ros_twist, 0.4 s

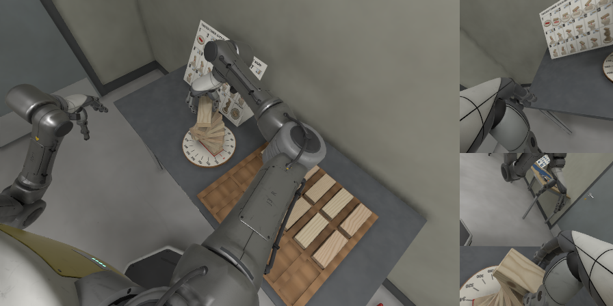R 666 10 956, -1 0 -100, -36 93 0, 45, tips 13 19 134, 26 81 136, 7 81 136, -11 47 60. L 476 337 948, -1 0 -100, -97 -26 1, 104, tips 9 10 133, 25 -112 135, 6 -113 135, -11 -113 131. Base. Camera 175 -276 1587, 48 19 -86, 37 -93 1

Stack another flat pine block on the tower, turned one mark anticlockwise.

right_twist: {linear: {x: 0.001, y: 0.002, z: 0.001}, angular: {x: 0.00, y: 0.00, z: 0.00}}
right_gripper: {position: 0.030}
right_thumb: {thumb_x: 0.000, thumb_y: 0.000, thumb_z: 0.003}
right_index: {index_x: 0.000, index_y: 0.000, index_z: 0.000}
right_middle: {middle_x: 0.000, middle_y: 0.000, middle_z: 0.000}
right_ring: {ring_x: 0.000, ring_y: 0.000, ring_z: 0.000}
left_twist: {linear: {x: 0.000, y: 0.000, z: 0.000}, angular: {x: 0.00, y: 0.00, z: 0.00}}
left_gripper: {position: 0.104}
left_thumb: {thumb_x: 0.000, thumb_y: 0.000, thumb_z: 0.000}
left_index: {index_x: 0.000, index_y: 0.000, index_z: 0.000}
left_middle: {middle_x: 0.000, middle_y: 0.000, middle_z: 0.000}
left_ring: {ring_x: 0.000, ring_y: 0.000, ring_z: 0.000}
cmd_vel: {linear: {x: 0.000, y: 0.000}, angular: {z: 0.000}}
